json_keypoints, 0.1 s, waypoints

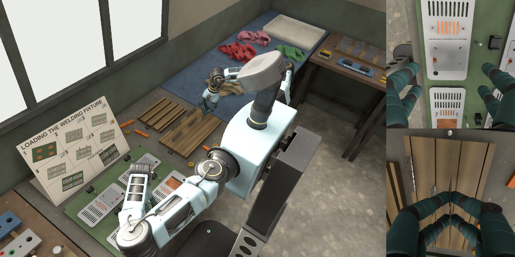R 412 -343 97, 9 9 -99, -99 -9 -10, 0, tips 19 -6 130, 19 5 130, -19 6 130, -19 -6 130. L 304 293 82, 1 0 -100, 100 2 1, 83, tips 19 49 131, 19 -49 131, -19 -51 131, -19 49 131. Base. Camera -126 741 1139, 35 -62 -70, -81 -57 10
{"right": {"points": [401.2, -353.3, 216.4, 421.9, -341.6, 98.4, 402.1, -343.4, 96.4], "thumb": [18.8, -6.2, 129.7], "index": [18.6, 5.3, 130.3], "middle": [-18.6, 5.7, 130.2], "ring": [-18.6, -5.8, 130.1]}, "left": {"points": [302.1, 292.5, 201.6, 354.8, 293.6, 82.2, 252.2, 292.0, 81.0], "thumb": [18.6, 49.2, 131.3], "index": [18.6, -49.5, 131.2], "middle": [-18.6, -50.7, 131.4], "ring": [-18.6, 48.8, 131.4]}, "base": [0.0, 0.0, 0.000]}

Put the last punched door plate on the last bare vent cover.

{"right": {"points": [368.8, -326.3, 239.4, 414.1, -257.5, 151.6, 398.5, -264.0, 140.8], "thumb": [18.8, 6.6, 122.8], "index": [18.6, -16.6, 117.4], "middle": [-18.6, -15.4, 117.5], "ring": [-18.6, 14.5, 118.0]}, "left": {"points": [332.7, 196.7, 277.3, 384.1, 196.5, 157.4, 281.6, 196.2, 157.3], "thumb": [18.6, 49.4, 131.3], "index": [18.6, -49.8, 131.2], "middle": [-18.6, -50.1, 131.8], "ring": [-18.6, 48.8, 131.3]}, "base": [-0.4, -0.1, 0.000]}
